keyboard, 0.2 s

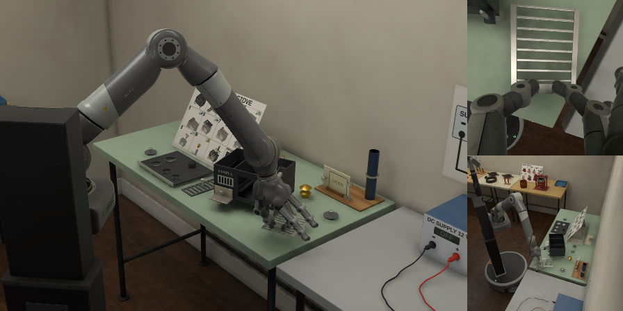R 138 996 1705, 20 96 18, 86 -9 -51, 17, tips 0 -21 175, 30 108 170, 0 20 178, -30 107 171. Base. Camera 1057, 0 41 91, 100 0 0

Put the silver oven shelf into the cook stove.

> r9 x15 index 0 -2 2 ring 0 -4 2
